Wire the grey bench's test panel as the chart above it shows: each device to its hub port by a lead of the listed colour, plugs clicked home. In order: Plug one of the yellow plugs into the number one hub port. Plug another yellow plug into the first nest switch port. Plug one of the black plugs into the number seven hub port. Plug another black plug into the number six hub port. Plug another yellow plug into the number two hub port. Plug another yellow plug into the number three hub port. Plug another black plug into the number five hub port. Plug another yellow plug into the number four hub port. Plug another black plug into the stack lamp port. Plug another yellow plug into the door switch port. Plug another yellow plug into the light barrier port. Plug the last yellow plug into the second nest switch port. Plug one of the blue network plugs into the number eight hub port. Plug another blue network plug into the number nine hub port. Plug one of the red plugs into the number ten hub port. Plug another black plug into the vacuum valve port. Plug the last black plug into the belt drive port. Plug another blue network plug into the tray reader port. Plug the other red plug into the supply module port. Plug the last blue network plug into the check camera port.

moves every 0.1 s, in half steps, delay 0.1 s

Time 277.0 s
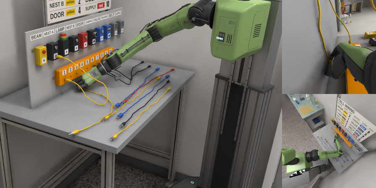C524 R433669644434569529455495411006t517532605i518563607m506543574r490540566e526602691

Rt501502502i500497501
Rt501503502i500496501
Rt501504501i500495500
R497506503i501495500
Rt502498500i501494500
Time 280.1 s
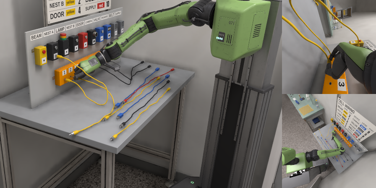C524 R432649627431570519458483411003t517534606i519559608m507545562r490543555e519590691

R490502505
R490500505
R492498504499500502500
R493498502
R492500504
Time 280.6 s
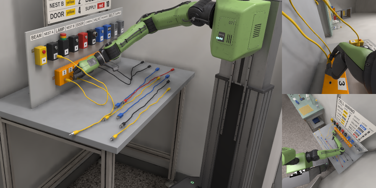C524 R430649628430569518459482411003t517534606i519559608m507545562r490543555e519591691

R492500504497500501500
R492500504
Rt500511494i502490494m500500501
Rt499513493i502488493
Rt500514492i502487492
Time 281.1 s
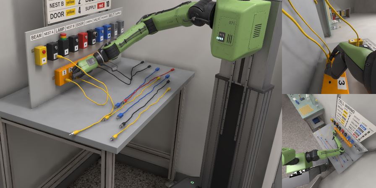C524 R429649629430569517459481411003t519534606i520558608m507545563r490543555e519592691

Rt500516491i502485491
Rt501518489i503483489
Rt501519489
R496500505
R493502508
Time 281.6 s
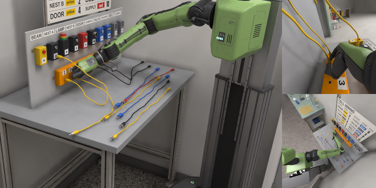C524 R429649629430569517459481411003t518534606i518558608m507545563r490543555e519592691

R490502511
R487502512
R487502512
R484502513500502500500
R484504515
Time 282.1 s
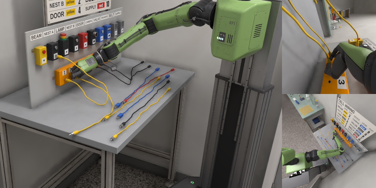C524 R428649629429569517460480411003t520534606i519558607m507545563r490543555e519592690

R484504515500502500500
R486504516
R486504514500502500500t498518489
hold
R495502507
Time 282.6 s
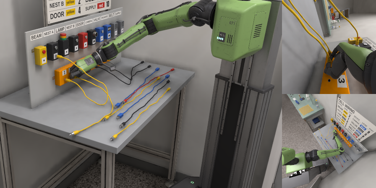C524 R426649630429569516460479411003t520535606i519559607m507545563r490543555e519593690

R497500503500500500500
hold
hold
hold
hold
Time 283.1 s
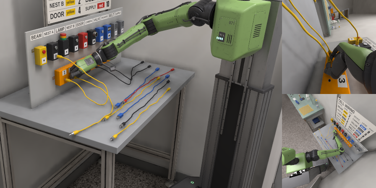C524 R426649630429569516460479411003t520535606i518558608m507545563r490543555e520593690

hold
Rt499515491i503484490
Rt498507497i501493497
Rt500499500i500501500
Rt500498500i500502500
Rt500497501i499503500
R499502502
Rt500499500
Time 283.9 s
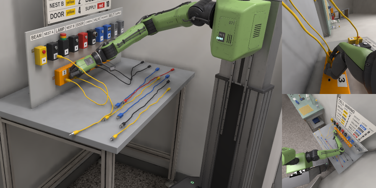C524 R426649631429569516460479411006t520532607i518561608m507545563r490543555e519592690

R509494499503500499500
R517488495506500496500
R524482492510500495500
R531478490513502494500t499500500i500501500m500499503r500499503
R540476485515506495500m500498507r500499505
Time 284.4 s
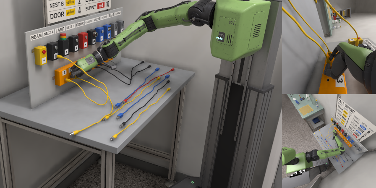C524 R430646629431570521459486410007t520531606i518562608m507545564r490543556e516583691

R547476481514508497500t498498500i500503500m500498507r500499506
R553470479513514500500t499497500i500503500m500499507r500499505
R554462481511518506500t499497500m500500505r500499505
R550456491509522510500r500499504
R547452500507526511500r500499503
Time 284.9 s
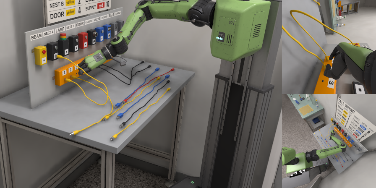C524 R443638625434565537447494415011t518528606i518565608m507543573r490541564e512573690

R540450508506526513500
R536450513506526513500
R530456517504522512500e495492496
R526462516503520510500
R519472511502514507500
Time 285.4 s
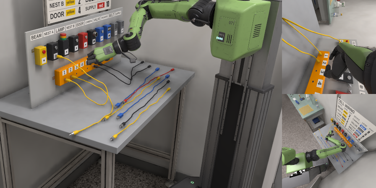C524 R451626628436558551433491427011t518528606i518565608m507543574r490540566e511571689

R514482509500510504500
R506488507501506503500
R503494503
hold
hold
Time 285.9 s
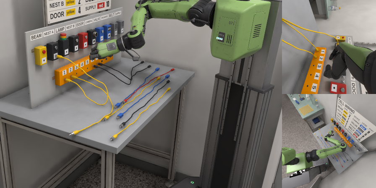C524 R454623630438555556428490431011t518528606i518565608m507543574r490540566e511573689

hold
B500500505
B500500515
B500500529
B500500543
R500500496 B500500555
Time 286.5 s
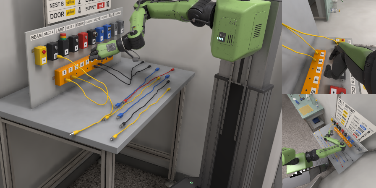C524 R453623619435555551433490426011t518528606i518565608m507543574r490540566e506572681

B500500564
B500500571
R501498498 B500500577
B500500580
B500500580
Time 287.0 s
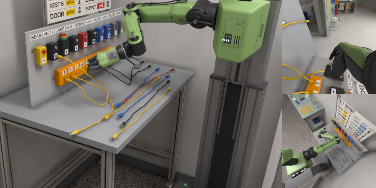C524 R456623581425556535452490413011t518528606i518565608m507543574r490540566e493575652

B500500578
B500500575
B500500568
B500500559
B500500548
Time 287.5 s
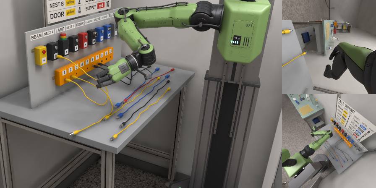C524 R470623541418556514476490403011t518528606i518565608m507543574r490540566e487575620

R499500502 B500500536
B500500523
R499500502 B501500510
B507500502
R499500502 B519500499
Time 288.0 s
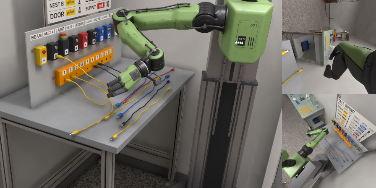C524 R477623527417555506485490402011t518528606i518565608m507543574r490540566e487573609

B533500500
B545500501
B554500501
B562500501
B566500501
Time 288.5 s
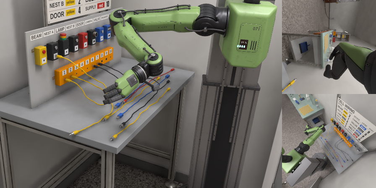C524 R474623507417555506485490402011t518528606i518565608m507543574r490540566e483572586

B566500502
R501500498 B562500501
B557500501
B548500501
B538500501
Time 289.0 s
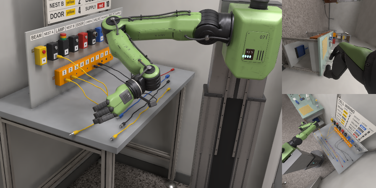C524 R471623475417555506486490402011t518528606i518565608m507543574r490540566e479573555

B524500500
hold
B502500496
B499500490
B500500482
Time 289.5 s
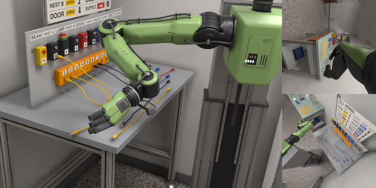C524 R469623467417555507485490402011t518528606i518565608m507543574r490540566e479573550

B500500474
B500500467
R499500502 B500500460
B500500454
B500500447
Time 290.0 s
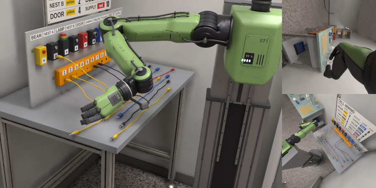C524 R461623483418555516475490404011t518528606i518565608m507543574r490540566e479572565

R500500500500500500500 B500500442
B500500436
B500500432
R501500503 B500500427
B500500423
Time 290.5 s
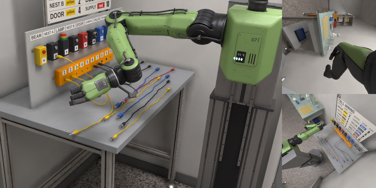C524 R448623521425555535452490413011t518528606i518565608m507543574r490540566e485571594

B500500419
B500500416
B500500414
B500500412
B500500410
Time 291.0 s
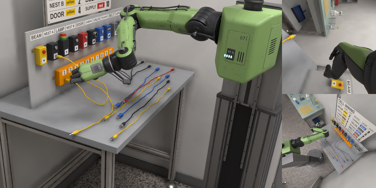C524 R445623565437555554430490429011t518528606i518565608m507543574r490540566e502570628

B500500410
B500500411
B500500412
B500500413
B499500415
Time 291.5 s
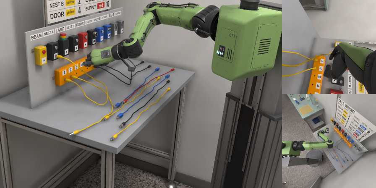C524 R457623615457555571412490455011t518528606i518565608m507543574r490540566e531570657

B500500418
B500500421
B500500424
B500500429
B500500435
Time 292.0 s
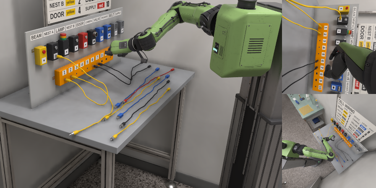C524 R483623658481555581402490484011t518528606i518565608m507543574r490540566e563570674

B500500440
B500500445
B500500451
B500500458
R498498499 B500500465
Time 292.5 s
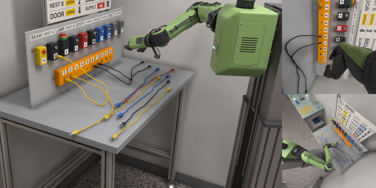C524 R506623679496555583401490503011t518528606i518565608m507543574r490540566e587570680

B500500473
B500500480
B500500487
R499498497 B500500494
hold
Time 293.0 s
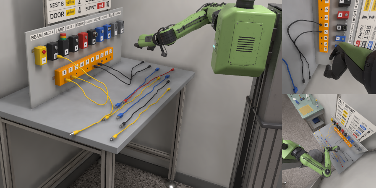C524 R514623686502555583401490509011t518528606i518565608m507543574r490540566e596572681

hold
R500500500
hold
hold
hold
R500508500e500510500
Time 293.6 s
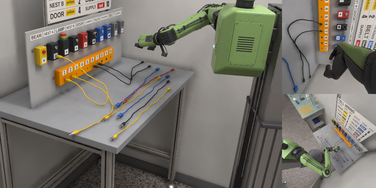C524 R514623686502555583401490509011t518528606i518565608m507543574r490540566e596573681

R500524500e500526500
R500542500e500538500
R500552500e500542500
R499554497e500546500
R499548497e502550501
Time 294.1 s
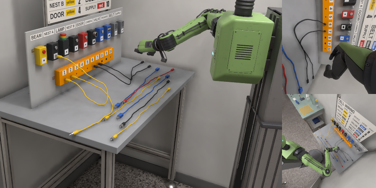C524 R514634686502556583401490509011t518528606i518565608m507543574r490540566e596581681

R499534497e503550499
R501516498
hold
R500498500
hold
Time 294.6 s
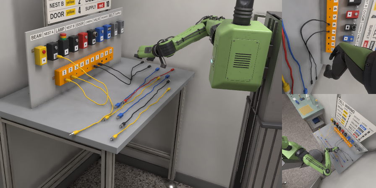C524 R514637686502555583401490509011t518528606i518565608m507543574r490540566e596587681

hold
R509510503498504499500
R519522507496510500500
R532536512491518501500
R542548518489524500500
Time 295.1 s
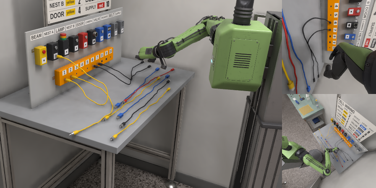C524 R519643687509559580402490518011t518528606i518565608m507543574r490540566e597589681

R554560520489528500500
R562564523489532500500
R558558521489530500500
R549550516491526501500
R536536511494518500500
